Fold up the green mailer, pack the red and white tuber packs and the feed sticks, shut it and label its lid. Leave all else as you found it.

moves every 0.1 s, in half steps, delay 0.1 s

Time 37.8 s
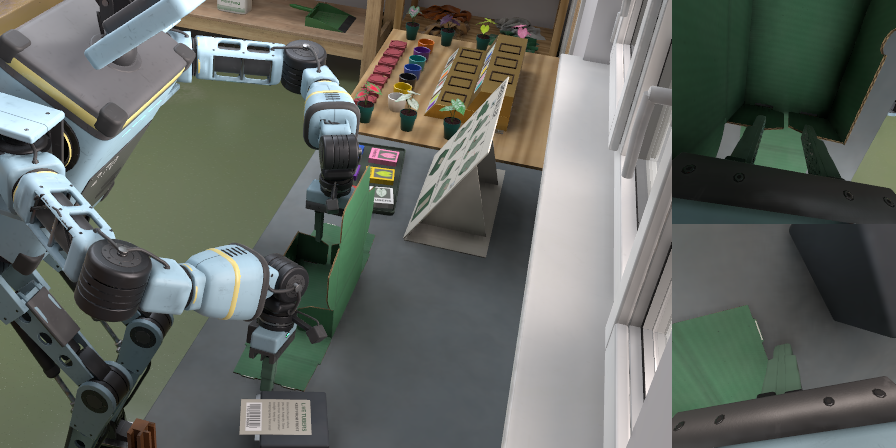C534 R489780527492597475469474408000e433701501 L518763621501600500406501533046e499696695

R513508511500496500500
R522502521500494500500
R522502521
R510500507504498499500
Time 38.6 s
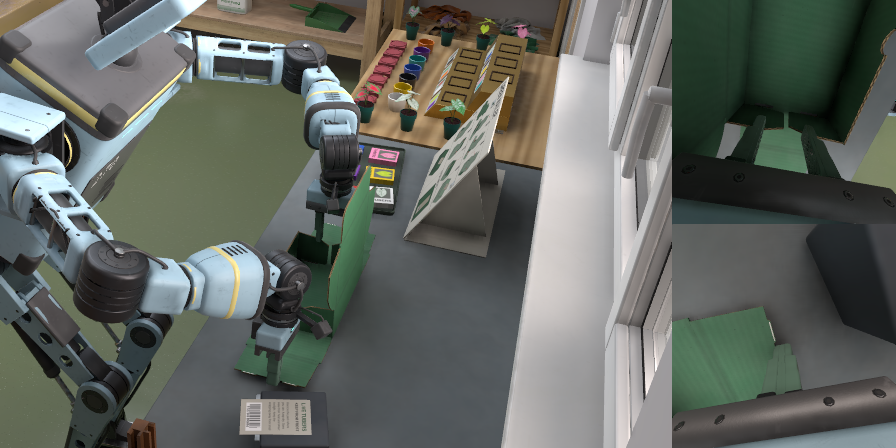C534 R492777530496599485471485405000e432701500 L518763621501600500406501533046e499696695

R506464513525500493500
R507460517523498493500
R508458523517498495500e489482491
R510460528512500497500
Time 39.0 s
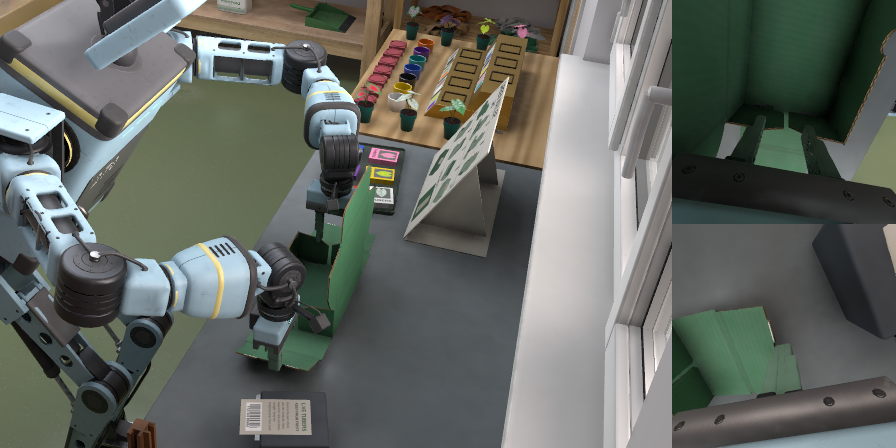C534 R493769532501600503471503404000e426700496 L518763621501600500406501533046e499696695

R513464538
R516470548504500499500
R518480557
R516490549500500500500
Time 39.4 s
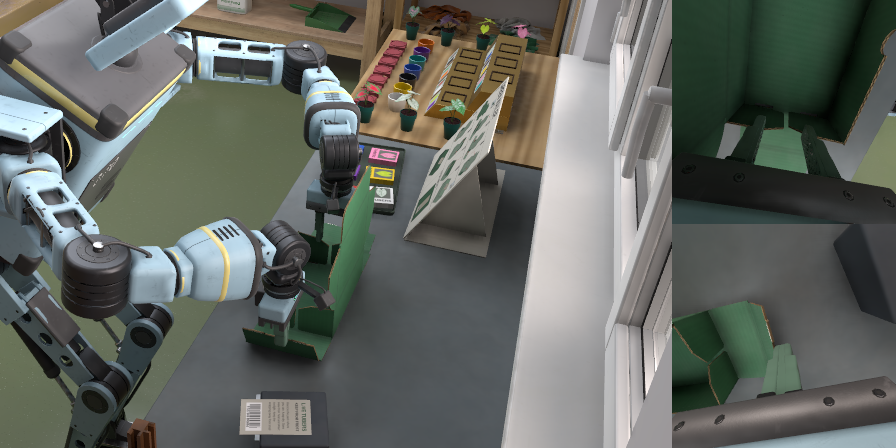C534 R495761540502600507471507404000e428696497 L518763621501600500406501533046e499696695

R500502494492500502500
R483516432487500504500e477496484
R477540413485500506500e472500481
R481562426483500507500
